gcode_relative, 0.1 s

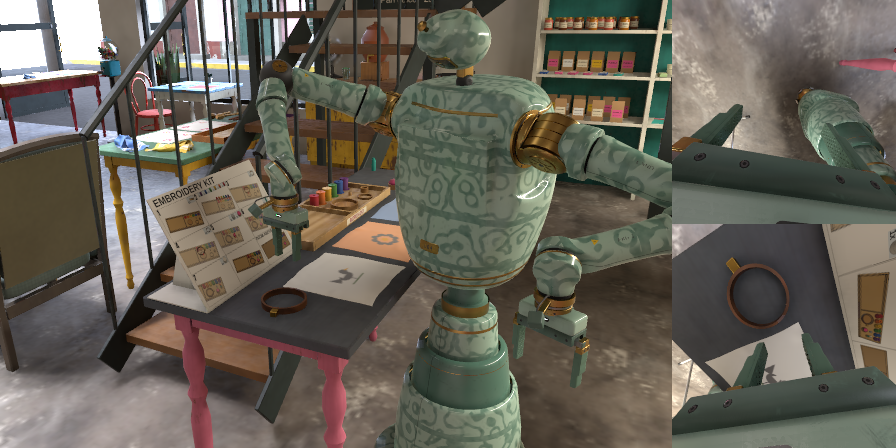R 398 -244 946, -1 0 -100, 24 -97 0, 49. L 258 401 891, 0 0 -100, 0 -100 0, 110. Base. Camera 1131 900 1520, -57 -74 -35, -79 62 -2

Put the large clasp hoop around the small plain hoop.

M100 (base) 11.0 5.8 2.5
